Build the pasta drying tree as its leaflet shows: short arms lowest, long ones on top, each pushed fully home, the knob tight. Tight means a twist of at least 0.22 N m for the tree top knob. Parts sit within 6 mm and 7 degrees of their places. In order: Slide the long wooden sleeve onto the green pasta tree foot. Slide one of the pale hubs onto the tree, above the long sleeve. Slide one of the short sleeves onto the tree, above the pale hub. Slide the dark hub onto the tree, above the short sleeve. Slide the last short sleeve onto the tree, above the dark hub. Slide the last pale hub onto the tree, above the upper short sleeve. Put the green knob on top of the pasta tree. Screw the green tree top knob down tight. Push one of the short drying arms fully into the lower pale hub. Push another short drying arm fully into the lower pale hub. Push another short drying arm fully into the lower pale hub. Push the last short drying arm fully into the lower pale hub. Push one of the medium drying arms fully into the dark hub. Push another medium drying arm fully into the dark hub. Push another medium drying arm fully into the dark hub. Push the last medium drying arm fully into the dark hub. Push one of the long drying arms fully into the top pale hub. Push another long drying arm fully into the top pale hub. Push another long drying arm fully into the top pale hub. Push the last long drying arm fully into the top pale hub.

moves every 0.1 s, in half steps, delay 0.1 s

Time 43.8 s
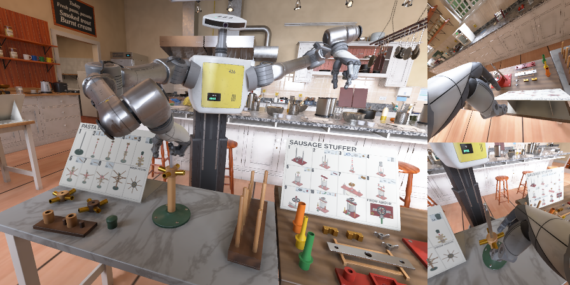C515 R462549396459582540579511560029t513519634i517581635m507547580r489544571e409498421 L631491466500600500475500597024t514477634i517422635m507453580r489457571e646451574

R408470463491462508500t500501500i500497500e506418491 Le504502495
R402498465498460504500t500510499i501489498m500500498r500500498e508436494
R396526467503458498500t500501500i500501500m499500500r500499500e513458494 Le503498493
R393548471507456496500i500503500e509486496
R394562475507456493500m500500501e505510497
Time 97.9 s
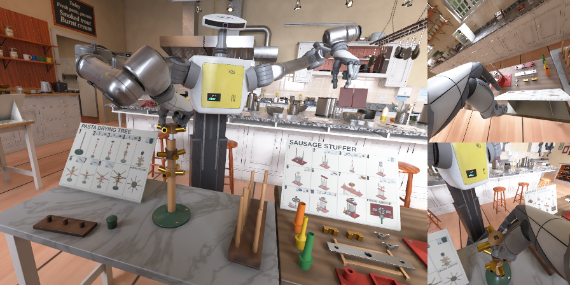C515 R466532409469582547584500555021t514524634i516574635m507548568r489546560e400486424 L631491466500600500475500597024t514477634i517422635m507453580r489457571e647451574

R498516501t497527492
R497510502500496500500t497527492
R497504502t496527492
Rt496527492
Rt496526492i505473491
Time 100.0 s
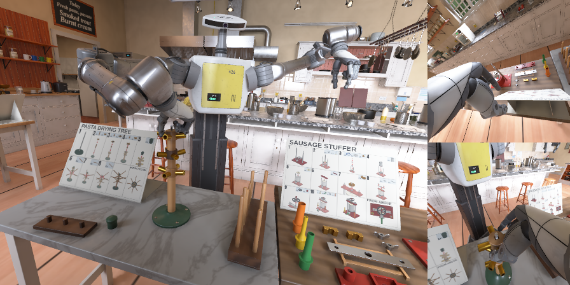C515 R466536409467582547582500558035t513515634i516585636m507547579r489544570e401488423 L631491466500600500475500597024t514477634i517422635m507453580r489457571e647451574

R504486495
R508476490
R508466487497498499500
R507456486497494499500
R495450486493486497500t501503500i500497500
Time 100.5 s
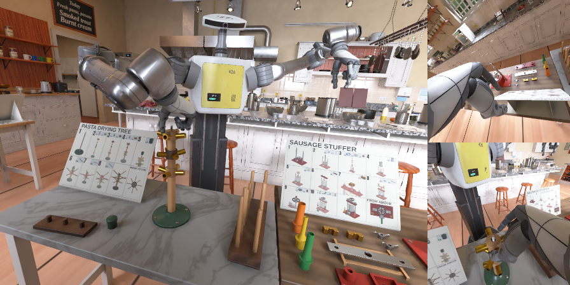C515 R468532406467582546581500558035t513515634i516585636m507547580r489544571e403487422 L631491466500600500475500597024t514477634i517422635m507453580r489457571e647451574

R477452487489478495500
R453458488486472490500t501511499i501488498m500500498r500500498e492454506
R430470489484466484500t500501500i500499500m500500501r500499500e473446518
R416490489485464481500t500499500m500500501e462462526 Le502496496
R409518487484468480500r500500501e457474529
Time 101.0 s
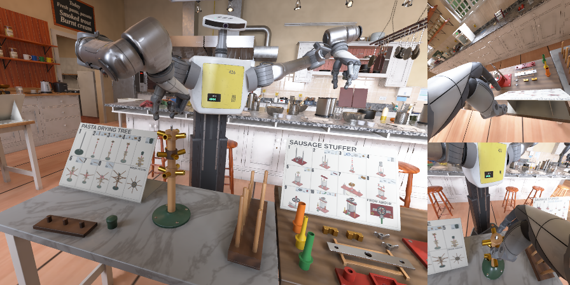C515 R460522402466589531568501574023t514523633i517577635m507547579r489544570e402477423 L631491466500600500475500597024t514477634i517422635m507453580r489457571e647452574

R415546485485472478500e459492528
R426570487489478481500e465514523
R439588488492482484500e472530519
R450604490491486487500
R456612491491488487500
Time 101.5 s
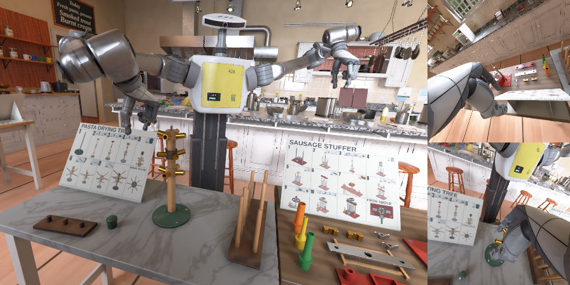C515 R440535397477596514549499587030t513519634i517582636m507547581r489544571e391476431 L630491466500600500475500597024t514477634i517422635m507453580r489457571e646451574

R458614492493490486500
R457612493493490486500
R458612492491488487500
R458614492491488487500
R458614492492490488500
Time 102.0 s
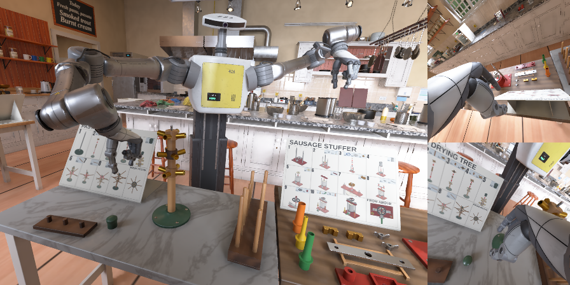C515 R430565394489599506540499592030t513519634i517582636m507547581r489544571e388489433 L630490466500600500475500597024t514477634i517422635m507453580r489457571e646451574

R461608492492490488500
R468598492493492490500
R475582495494494492500
R482564498496494493500
R490542500
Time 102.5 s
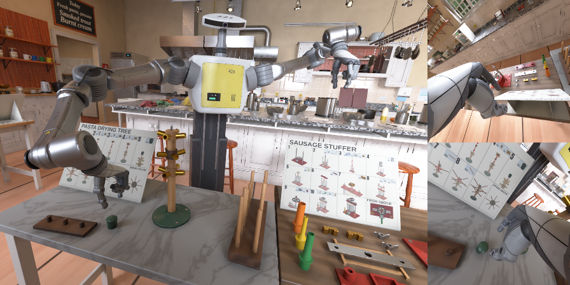C515 R421594392499600501532499595030t513519634i517582636m507547581r489544571e391505434 L630490466500600500475500597024t514477634i517422635m507453580r489457571e646451574

R496522501
R499510503
hold
hold
hold
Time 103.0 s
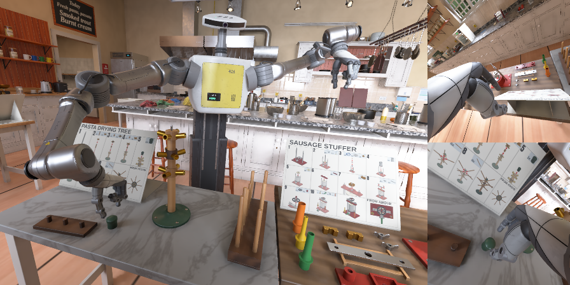C515 R420599392500600500531500595030t513519634i517582636m507547581r489544571e391507434 L630491466500600500475500597024t514477634i517422635m507453580r489457571e646451574

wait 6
R501500502
hold
R501498502
hold
hold
R498504501
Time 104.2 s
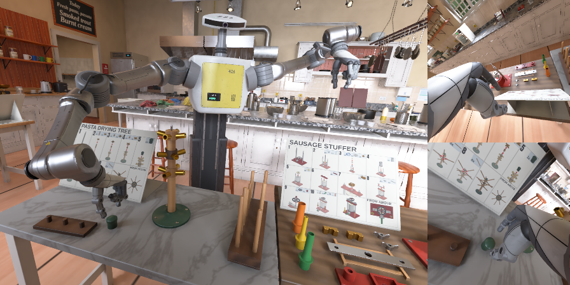C515 R420599391500600500531500595030t513519634i517582636m507547581r489544571e392507434 L630491466500600500475500597024t514477634i517422635m507453580r489457571e646451574

R499510503
R499520503
R501528502497500499500
R501536502
R499536503t500502501i499498500
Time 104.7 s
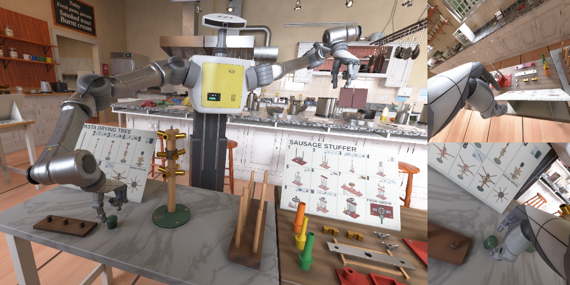C515 R420605391500600500531500595030t513519634i517582636m507547581r489544571e394511434 L630491466500600500475500597024t514477634i517422635m507453580r489457571e646451574

R499526503t501505501i500494500
R499516503t501505500
Rt501505500i500494500
Rt501505500i500494500
Ri500494500
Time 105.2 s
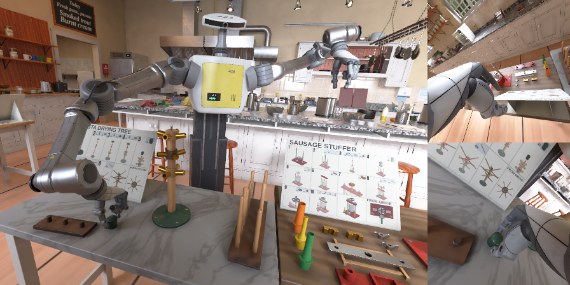C515 R420609392500600500531500595021t514524634i516576636m507547580r489544571e395514434 L630491466500600500475500597024t514477634i517422635m507453580r489457571e646451574

Rt501505500i500494500
Rt500504499i500495499
Rt501514497i502486496m500500497r500500498
Rt502522493i503478492r500500497
Rt502525492i503476491m500500496r500500497
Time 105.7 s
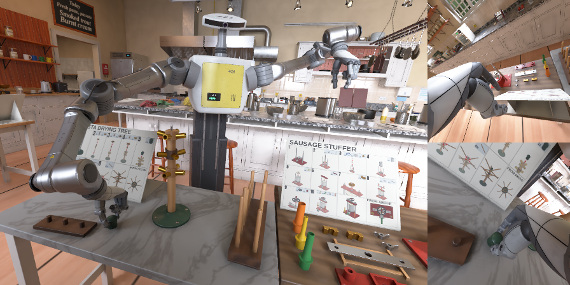C515 R420609391500600499531501595016t515527634i517571635m507547578r489544570e395514434 L631491466500600500475500597024t514477634i517422635m507453580r489457571e646451574

Rt502526492i503477492m500500497r500500497
Rt502526492m500500497r500500497
Rt502526492m500500497r500500497
R501494502t502526492m500500497r500501497
R501488502t502526492m500500497r500501497
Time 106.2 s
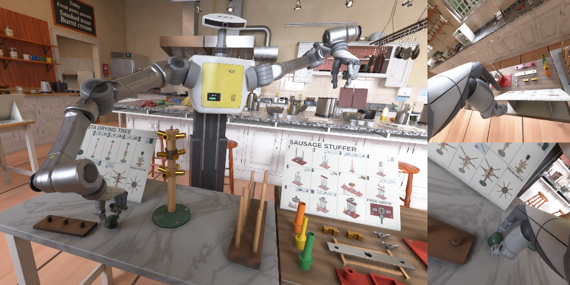C515 R420609392500600499531501595015t515528634i516570635m507548574r489544565e395514434 L630491466500600500475500597024t514477634i517422635m507453580r489457571e646451574

R501476502t502526492m500500497r500501497
R501464502t502526492m500500497r500501497
R505444504t502526492m500500497
R509426506502502499500t502526492m500501497r500501498
R516408506t502526492r500501499e478442500
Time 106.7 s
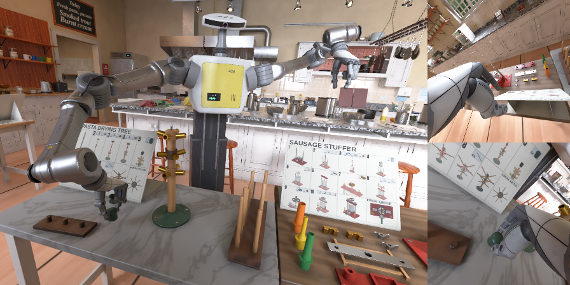C515 R421600392500600499531501595015t515528634i516570635m507548569r489545561e392509434 L630491466500600500475500597024t514477634i517422635m507453580r489457571e646451574

R522396504502504499500t502526492
R528384505502504499500t502526492
R532378508503504498500t502526492
R532376508503504498500t502526492
R533376509503506498500t502526492
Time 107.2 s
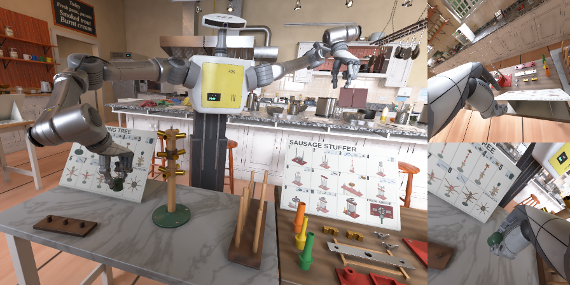C515 R427572393501600500534500594015t515528634i516570635m507549568r489546560e385493436 L630491466500600500475500597024t514477634i517422635m507453580r489457571e646451574

R531378510502506499500t502526492
R534378511502506499500t502526492
R542384513503508498500t501526492
R553392517503512498500t501526492
R564402524502516499500t501526492
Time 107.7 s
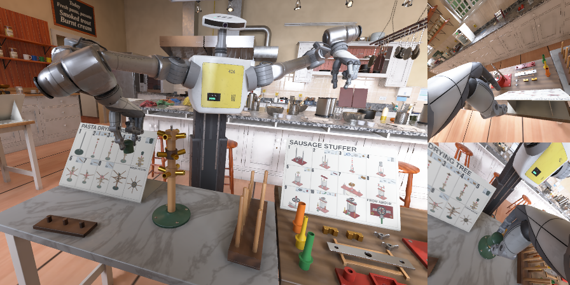C515 R439539396502600500541499591015t515528634i516570635m507549568r489546560e383478438 L630491466500600500475500597024t514477634i517422635m507453580r489457571e647451574

R573410530502522499500t501526492
R583424538503528501500t501526492e506468498
R587436543503530501500t501526492e506470498
R577454542500530500500t501526492e503480501
R565472538500530500500t501526492e500494500
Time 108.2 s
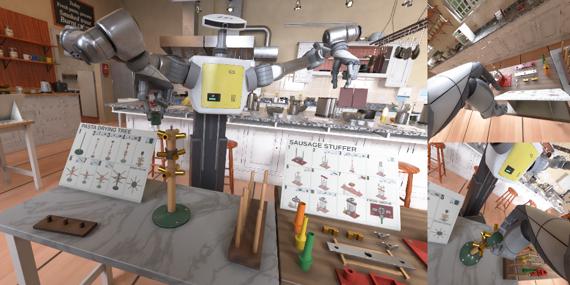C515 R457521404500600501559499581015t515528634i516570635m507549568r489546560e384471438 L631491466500600500475500597024t514477634i517422635m507453580r489457571e647452574

R545492530500524500500t501526492e498498501
R529502521501516497500t501526492
R512508511501510497500t501526492
R503508505499504498500t501526492
R499506503t501526492
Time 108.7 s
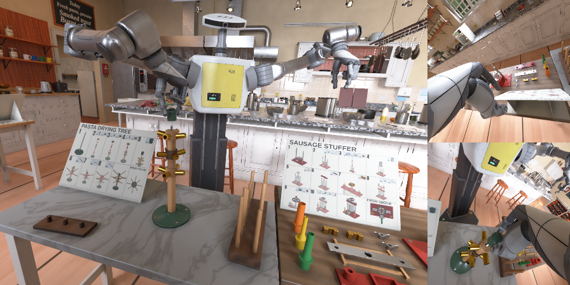C515 R466520409500600500571500571015t515528634i516570635m507549568r489546560e383469438 L631491466500600500475500597024t514477634i517422635m507453580r489457571e647451574

Rt501526492
Rt501526492
Rt501526492
R498500501t501526492
Rt501526492
Rt501526492
Rt501526492
R499498503t500526492
Rt500526492
Rt500526492
R499502503498500501500t500526492
R498504504495500503500t500526492
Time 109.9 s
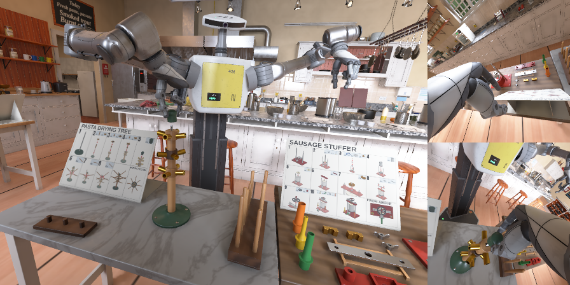C515 R466521409500600500571500571016t515528634i516570635m507549568r489546560e383470439 L631491466500600500475500597024t514477634i517422635m507453580r489457571e646451574

R498508504494500506500t500526492
R498508504494500506500t500526492
R501510504495500503500t500526492
R499508503t500526492
R497510502t500526492
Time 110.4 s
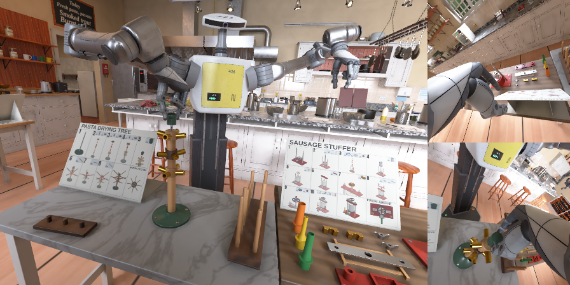C515 R466524410496600495571506571015t515528634i516570635m507549568r489546560e383470439 L631491466500600500475500597024t514477634i517422635m507453580r489457571e646451574

R497510502t500526492
R499510503t500526492
R499510503t500526492
R499508503t500526492
R498506501t500526492
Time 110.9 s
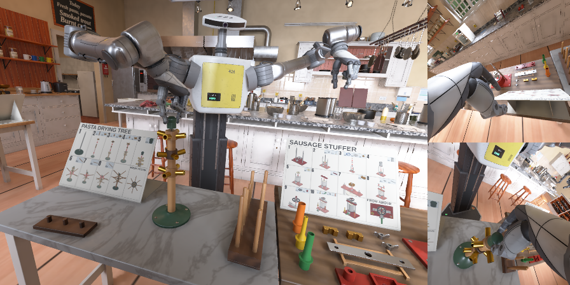C515 R466527410496600495571506571015t515528634i516570635m507549568r489546560e383471438 L631491466500600500475500597024t514477634i517422635m507453580r489457571e646451574

Rt500526492
Rt500526492
Rt499526492i504477492
Rt499526492
Rt499526492
Rt499526492
R498498504500506500500t500530490i505473490
R498498504500516500500t500531489i505472489
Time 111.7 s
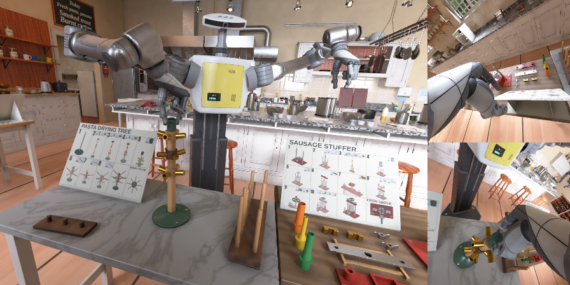C515 R466527409496600495572506570015t515528634i517570635m507549568r489546560e383471439 L631491466500600500475500597024t514477634i517422635m507453580r489457571e646451574

R498498504500536500500t500531489
R498498504500560500500t500531489
R497498502500584500500t500531489
R497498502500598500500t501531489
R497498502499602498500t501530489
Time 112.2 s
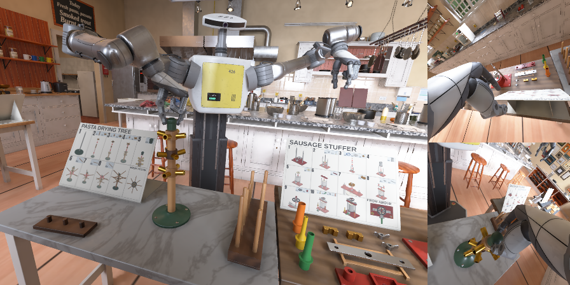C515 R466527409493600498598508519015t515529634i518571635m507549568r489546560e375466448 L630491466500600500475500597024t514477634i517422635m507453580r489457571e646451574

R497498502499594498500t501530489
R498498504501576497500t500516496i501485496
R498498504501552497500t500499500i500499500
R498498504499530498500i500501500
R498498504
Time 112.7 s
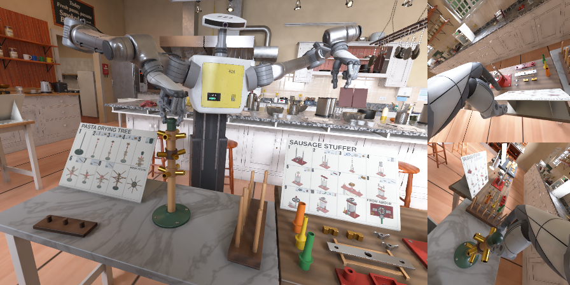C515 R466527409494600502593507464017t515527634i518572636m507549568r489546560e371461456 L631491466500600500475500597024t514477634i517422635m507453580r489457571e647451574

R498498504500496500500t500499500
R499498503500482500500i500500499
R499500503500458500500t499495500i500503500m500500501
R499500503500432500500i499506500m500499506r500498505
R499500503500410500500i499506500m500498508r500499506e525528454
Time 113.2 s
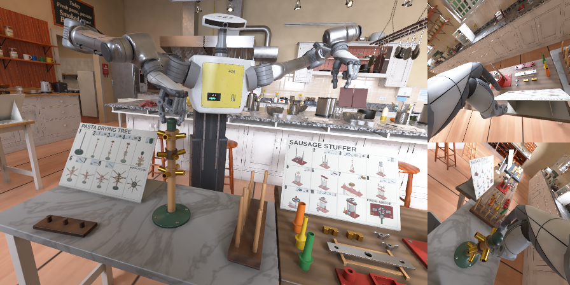C515 R466527409493600501598507481022t514524634i518576636m507548568r489546560e371462455 L631491466500600500475500597024t514477634i517422635m507453580r489457571e647451574

R499500503500394500500t500499500i499502500m500498508r500499506
R501500504500386500500i499500500m500500506r500499506
R501500504500386500500t500501500i499499500
R501498504501386502500m500501503r500499503
R499498506501386502500r500500502
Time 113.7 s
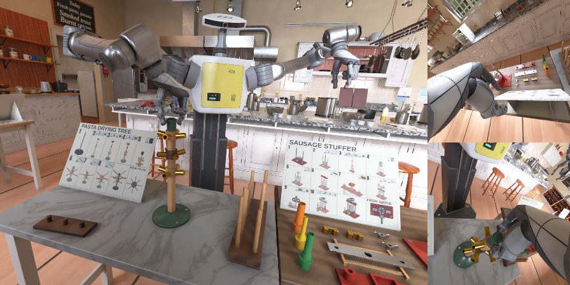C515 R466528409497600495572506569024t514522634i516579636m507547579r489544570e381470441 L631491466500600500475500597024t514477634i517422635m507453580r489457571e647451574

R499498506499384503500e578508433
R498498504498384504500
R498498501498384504500e570490450
R498498501499386503500e570458460
R497498502498386504500e564422474
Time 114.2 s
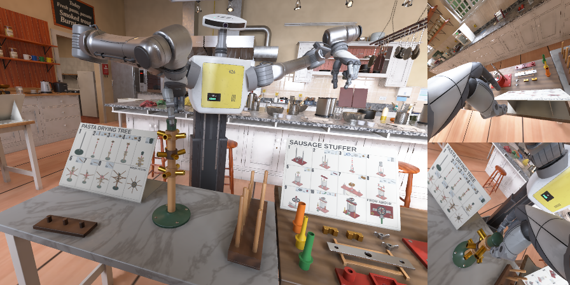C515 R466528410504600494469507595024t514523634i516579636m507547580r489544571e400470425 L631491466500600500475500597024t514477634i517422635m507453580r489457571e646451574

R497498502498386504500e565398485
R497496502498384504500e558392497
R496496501497384502500e545408506
R494496499498384501500
R492498498498386501500e502466513
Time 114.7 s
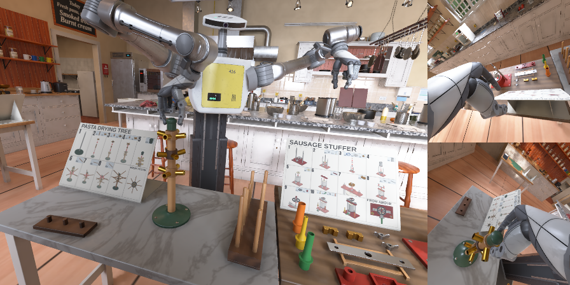C515 R466528410507600500403507522024t514523634i516579636m507547580r489544571e411448424 L631491466500600500475500597024t514477634i517422635m507453580r489457571e646451574

R493498497498386501500
R494498499497386499500
R497498499497386499500e453484534
R499498498497386499500
R499496498497390499500
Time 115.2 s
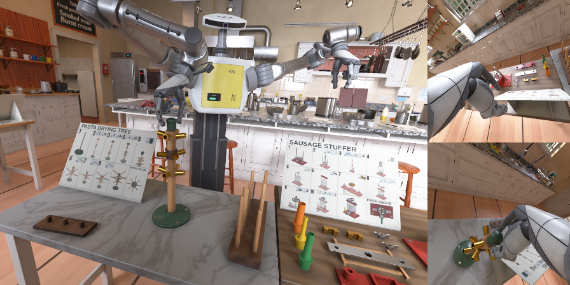C515 R465528410504600506423507436024t514523634i516579636m507547580r489544571e405444430 L631491466500600500475500597024t514477634i517422635m507453580r489457571e646451574

R499496498496396498500
R497498499496416498500t501503500i500496500
R498498501498442497500t501505500i500495500
R498498501499468498500i500495500
Rt501504500i500494500
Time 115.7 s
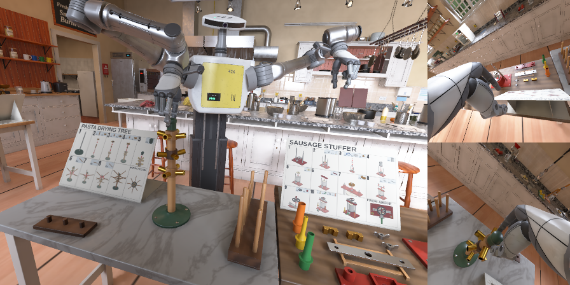C515 R465528409500600507486507401019t515526634i516575636m507547580r489544571e388445442 L630490466500600500475500597024t514477634i517422635m507453580r489457571e647451574

R500498500499498498500t501503500i500494500
Rt500499500i500499500
R498498501499500498500t501510498i502489497m500500499r500500499
R498498504499506498500t502522494i503479493m500500496r500500497
R498498504500518500500t503530490i504471489
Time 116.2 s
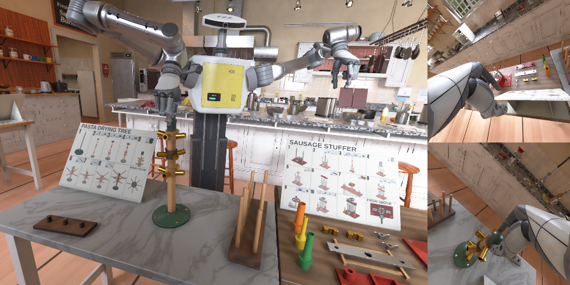C515 R465528409500600506488506401015t515528634i517572636m507547580r489544571e387445444 L631491466500600500475500597024t514477634i517422635m507453580r489457571e647451574

R499498503500542500500t502529490i504472489m500500497r500500497
R499498503500568500500t503529490i506471489m500500497r500500497
R498498504500590500500t503529490m500500497r500500497e575494442
R499498503500606500500t503529490m500500497r500500497
R506498501500614500500t503529490i494472488m500500497r500501497
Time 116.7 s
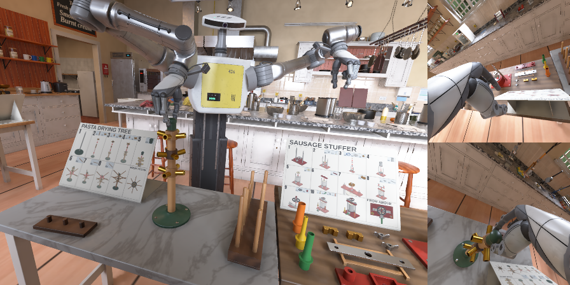C515 R464528410504600505439507421012t515530634i530569636m507547574r489544566e396445436 L630490466500600500475500597024t514477634i517422635m507453580r489457571e647451574

R508498497501616502500t504530489i491473488m500500497r500501497
R508498497501614502500e560506464
R504496495498614501500t503529490i488476490m500500497r500501497e546492479
R503496493498616501500t503529489i485479491
R501496494500616500500t503529490i489476490m500501498r500501498e506514491
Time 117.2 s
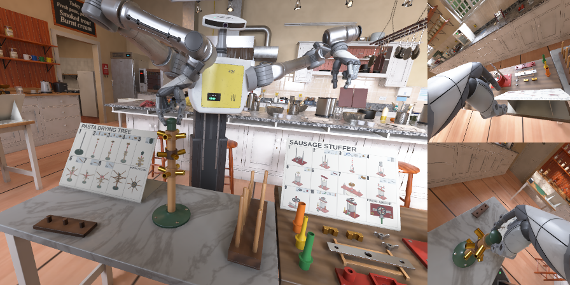C515 R465528410507600499401507511013t515529634i525569636m507548570r489545561e411446425 L631491466500600500475500597024t514477634i517422635m507453580r489457571e647451574

R498496501502616499500t502528490i500471488m500501498r500501499
R499496506499614498500t500528490i504469487
R499496506499614498500t499528490i506468486e466518511
R499496506499614498500t498528490
R498496501501616497500t497530490i502471488
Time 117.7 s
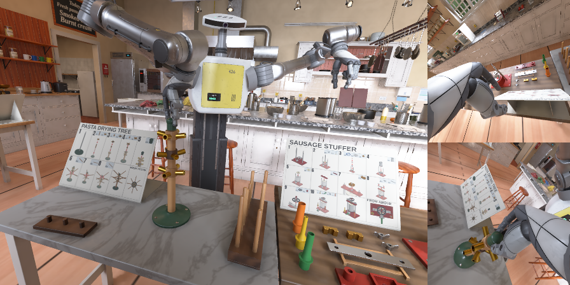C515 R466528410501600493468507594015t515528634i518569635m507549567r489547560e406451426 L631491466500600500475500597024t514477634i517422635m507453580r489457571e646451574

R498496501501616497500t496530489
R497494499501616497500t495530489
R494496502499616498500t494530489i497475489
R492496503499616498500t493530489i496476490
R494494502498616497500t493530489i499474489
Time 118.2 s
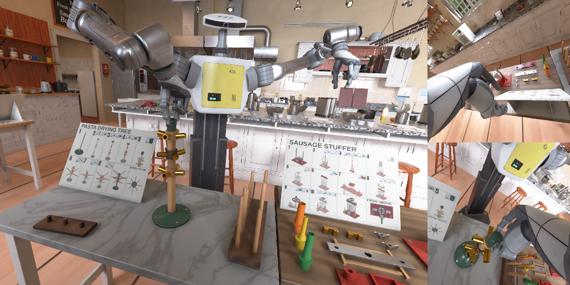C515 R466528409495600495556507582015t515528634i519569635m507549567r489547560e393454434 L631491466500600500475500597024t514477634i517422635m507453580r489457571e646451574

R496494501498614497500t491530489i505470487e439488570
R497494502499614498500t490529489i503470487
R495494503499610498500t490529489i500472488
R493494504498604497500t491530489i500473489
R496494508498584497500t494515496i497485495
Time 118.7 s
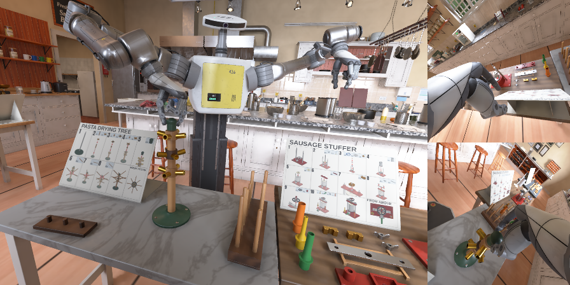C515 R466528408493600501599507488013t515529634i527568635m507549567r489547560e377450454 L631491466500600500475500597024t514477634i517422635m507453580r489457571e646451574

R498494511499556498500t500499500i496498499
R500494510497530499500i497501500
R499494506498512501500t500499500i499500500
R498496504498496501500t500499500i499500500
R498498501500482500500t500499500
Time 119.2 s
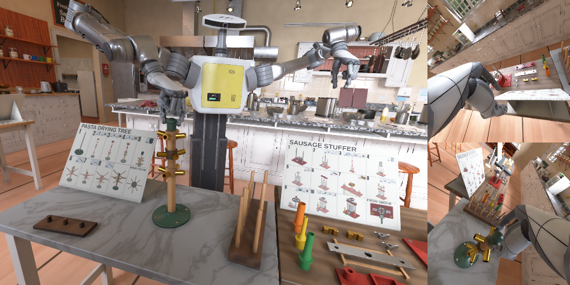C515 R465528409494600502592507461018t515527634i523572636m507549567r489547560e375448457 L631490466500600500475500597024t514477634i517422635m507453580r489457571e646451574

R498500501500458500500t499495500i499503499m500500501r500500501
R499500503500432500500i497506499m500499506r500498505e514512471
R501500504500408500500t500497500i497507499r500497507
R501500504500394500500i495504500m499500506r500497507
R501500504500388500500i496501500m499500506r500499506
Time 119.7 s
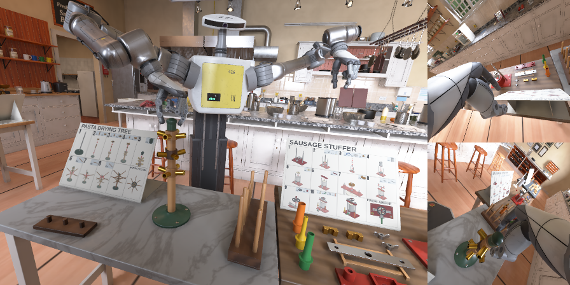C515 R466528409493600499599507515025t514522634i520579635m507548573r489544566e378450452 L630490466500600500475500597024t514477634i517422635m507453580r489457571e647451574

R499500503500386500500m500500506
R499498503500386500500i499499500m500499505r500500503e567508428
R499498506501384502500m500500502
R499498506499384503500m500500501
R498500504499386503500e574498445
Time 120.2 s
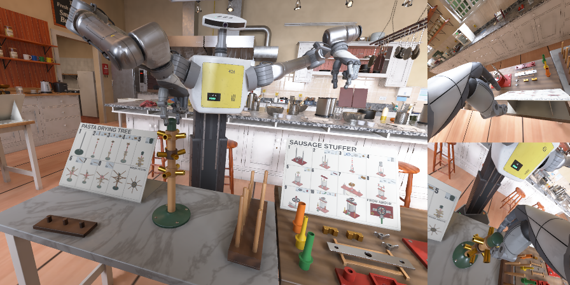C515 R466528410499600494538506592025t514522634i516579635m507547579r489543571e391454435 L631491466500600500475500597024t514477634i517422635m507453580r489457571e647451574

R497500502499386503500
R495500503498386504500
R496500501498384504500e560482471
R496498501498384504500
R496498501498384504500
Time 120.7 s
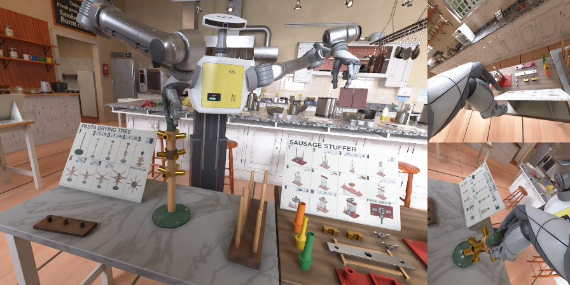C515 R466528410506600496441507581025t514522634i516579635m507547580r489543571e407452425 L631491466500600500475500597024t514477634i517422635m507453580r489457571e646451574

R496498501497386502500
R494498499497386502500e514476503
R496498498497386502500
R496498498497384499500
R496498498497384499500e465480526
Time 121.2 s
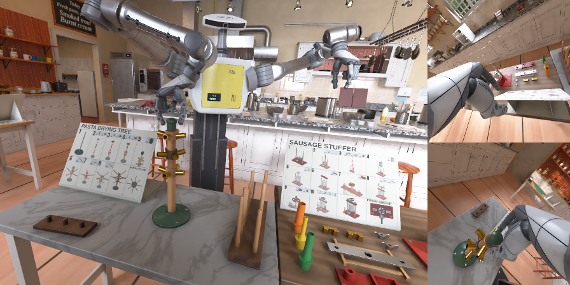C515 R465528410506600502401507492025t514522634i516579635m507547580r489543571e411447425 L631491466500600500475500597024t514477634i517422635m507453580r489457571e646451574

R496498498497386499500
R496498498497386499500
R499498498497388499500e428494554
R499498498496396498500
R499496498496416498500t501503500i500497500
